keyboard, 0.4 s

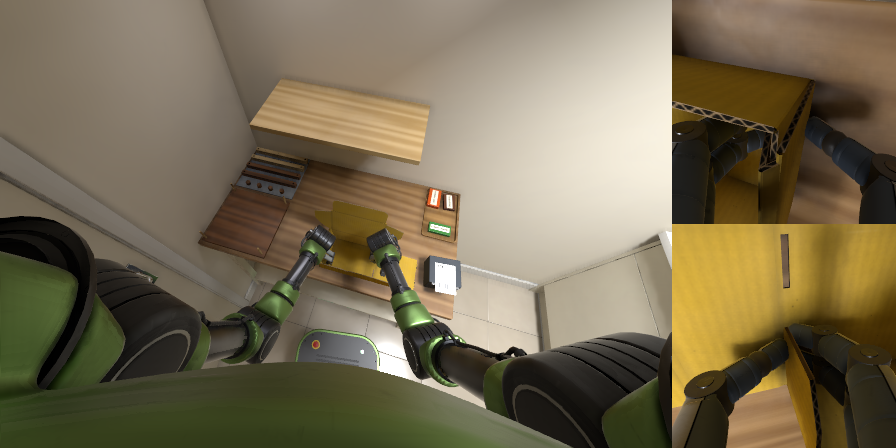R 178 963 364, -17 97 19, -95 -21 23, 0, tips 0 -3 143, 12 11 146, -12 11 146. L -45 957 365, 30 95 1, -92 29 28, 21, tips 0 23 143, 12 -15 144, -12 -15 144. Base. Head 8 61. Camera 981, 0 87 48, 100 0 0

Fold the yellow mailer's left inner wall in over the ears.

L> a5 w1 k1 l2 x21 thumb 0 -3 0 index 0 2 -1 middle 0 2 -1
